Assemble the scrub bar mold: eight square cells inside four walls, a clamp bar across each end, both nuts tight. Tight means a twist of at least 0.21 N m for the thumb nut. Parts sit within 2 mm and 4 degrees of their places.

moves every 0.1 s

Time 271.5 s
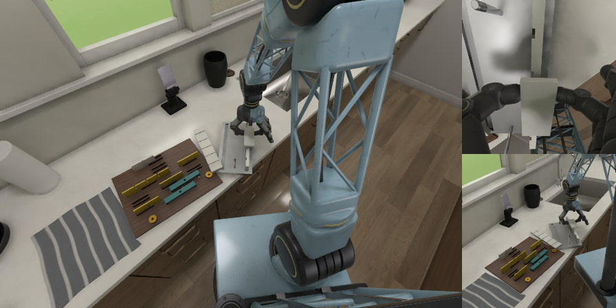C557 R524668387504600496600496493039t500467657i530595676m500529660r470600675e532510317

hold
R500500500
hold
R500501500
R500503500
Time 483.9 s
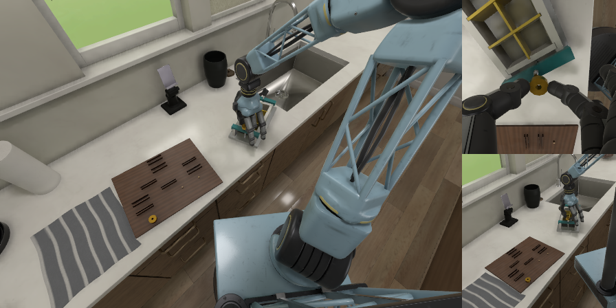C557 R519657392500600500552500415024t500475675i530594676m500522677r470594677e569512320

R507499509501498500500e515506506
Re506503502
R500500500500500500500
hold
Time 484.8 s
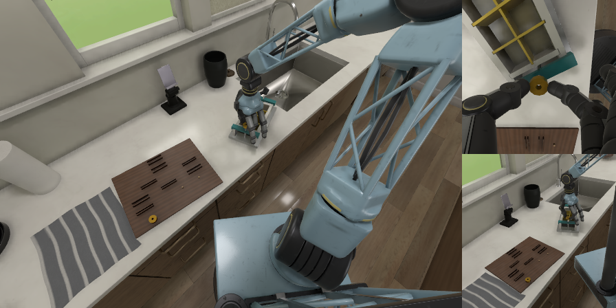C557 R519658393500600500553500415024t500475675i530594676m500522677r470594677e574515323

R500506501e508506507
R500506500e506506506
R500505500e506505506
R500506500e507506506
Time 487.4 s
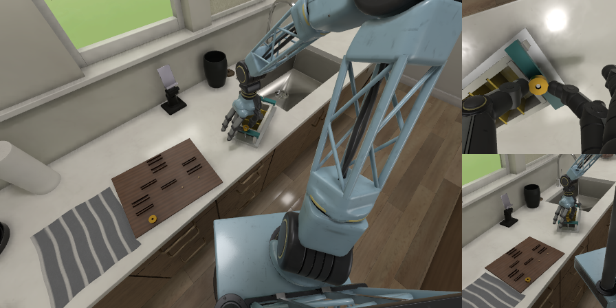C557 R519662394500600500406500466025t500474675i530597675m500522678r470597675e557511321

R499500499500550500500m500495499
R499500499499550500500i500502499r500501499
R499501500499551500500
R499501499500551500500m500496499r500501499
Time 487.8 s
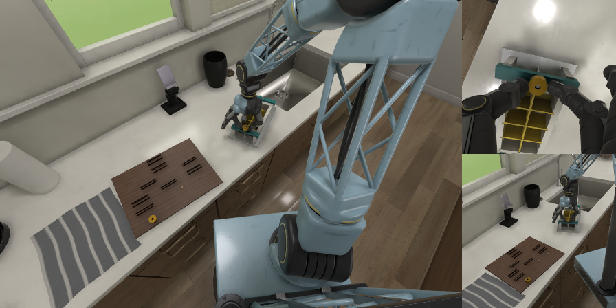C557 R519662394500600500407500536025t500473676i530599674m500522678r470598674e550510320

R499500499500550500500
R499500499500550500500r500501500
R499500500500550500500r500501500
R499500500500550500500
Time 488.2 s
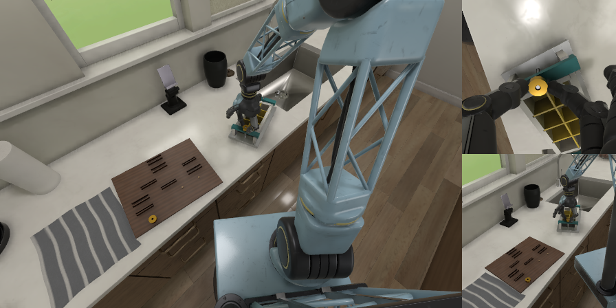C557 R520662394500600500453500588025t500473676i530599674m500522678r470600674e544509318

R499500500500549501500
R499501500500548501500
R499501500500548500500
R499500500499549500500
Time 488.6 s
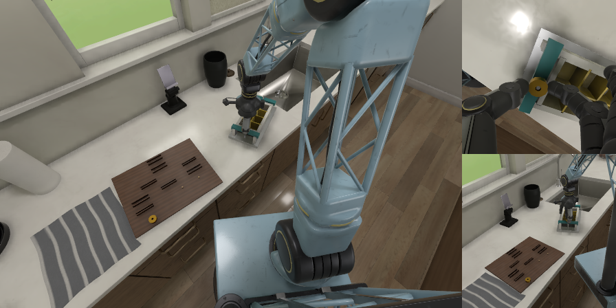C557 R520662394500600500520500598025t500474676i530599674m500522678r470600674e538509317

R499500499499549500500
R500501499500548500500
R500501499500548500500
R500500499500549500500
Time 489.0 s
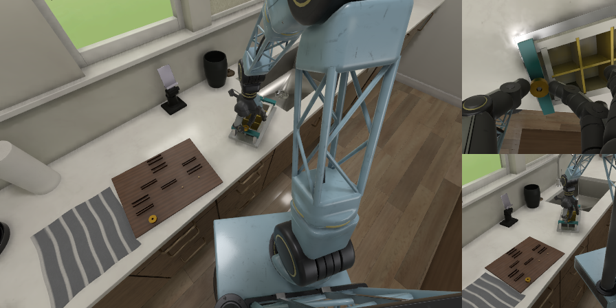C557 R519662394499600500578500563026t500475675i530599674m500524678r470600674e533509315

R500501499499549500500
R500501498499548500500t500503499i500501500m500493498
R500501498499548500500
R500501498500548500500
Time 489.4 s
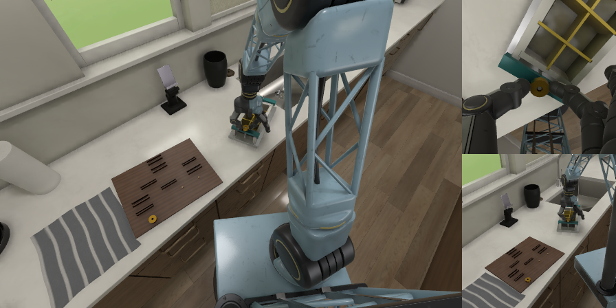C557 R520662394500600500600500499026t500475675i530600674m500524678r470600674e527509314

R499501498500549500500
R499500498499550500500
R499500499499550500500
R499501500500550500500
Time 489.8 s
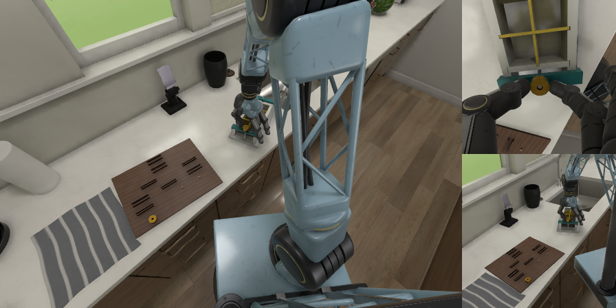C557 R520662394500600500576500435025t500475675i530600674m500524678r470600674e521510313

R499501500500551500500
R499500499499551500500
R499500500499550500500
R499500500500544500500
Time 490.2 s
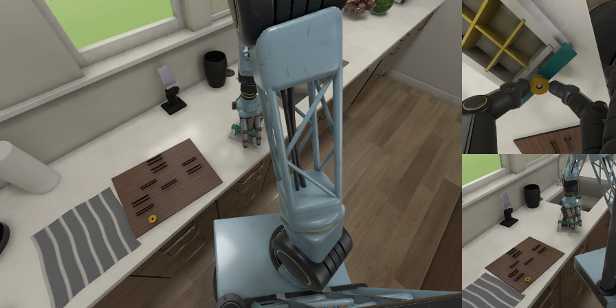C557 R519662394500600500515500401025t500475675i530600674m500524678r470600674e513511312

R500500500500527499500
hold
hold
R501500500500497500500
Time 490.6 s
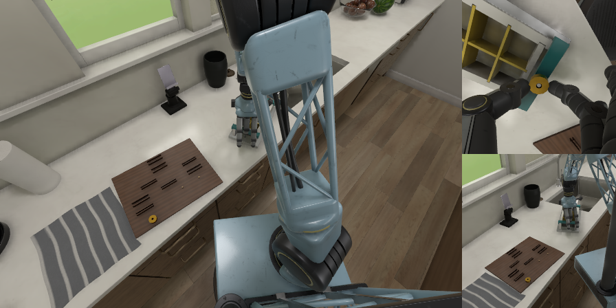C557 R519662394500600500499500400025t500475675i530600674m500523678r470600674e510512311

R501501500500494500500t500501499m500497499
R501501500500487500500t500499500m500501500e499501500
R501500500500479500500
R500500500500466500500t500499500
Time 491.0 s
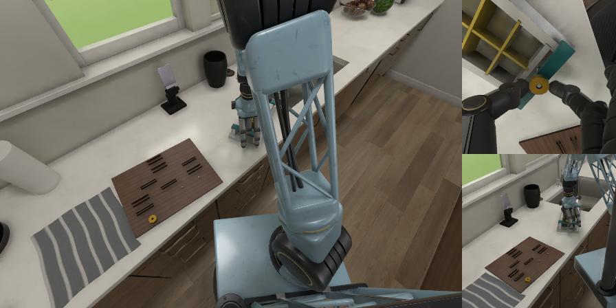C557 R519662394500600500521500402027t500474675i530600674m500524678r470600674e511512311

R501500500500456500500t500499500m500501500
R501500500500451500500t500498500m500502500
R500500500500450500500t500497500m500503500
R500499500500450501500t500498500
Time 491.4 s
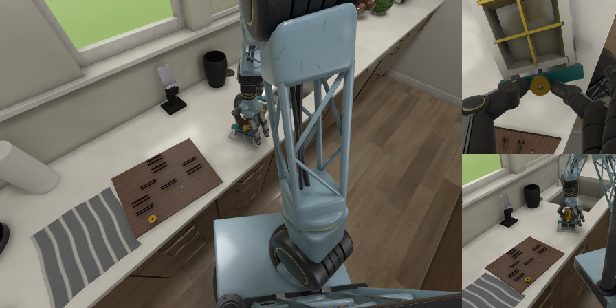C557 R519662394501600500579499438032t500472675i530600674m500527678r470600674e517511312

R500499500500450501500t500499500m500501500
R500500500500450500500
R500500500501450500500i500508495r500508495
R500500500500450500500i500516490r500516490
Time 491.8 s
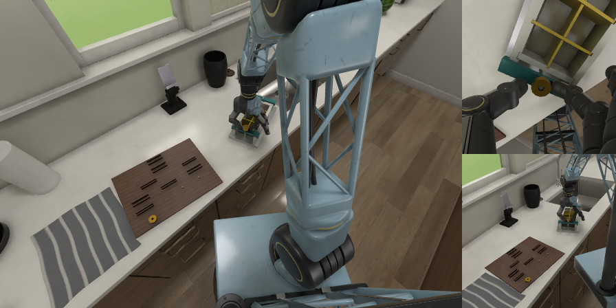C557 R519662394500600500600500505033t500471675i530603672m500528678r470603672e524509314

R501499500500450500500t500499500
R500500500500450500500i500512492r500511493
R500500500500450501500i500509493r500509493e519498504
R500500499500450501500i500508494r500508494
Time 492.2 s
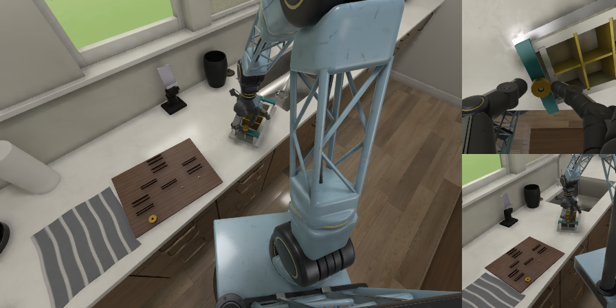C557 R519662394500600500573500569034t500471675i530619662m500528678r470618662e530509315

R501500500500451500500i500506495r500507495
R500500500500451500500r500504496
R500500500500450500500i500502498r500502498
R501500500500450500500t500500501r500502498
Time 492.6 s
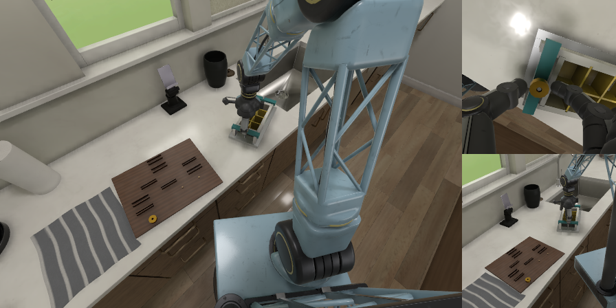C557 R519662394500600500510500599034t500470675i530624658m500528678r470621660e536509316

R500500500500450500500
R500500500500450500500i500501499
R500500500500450500500
R501500500500451500500
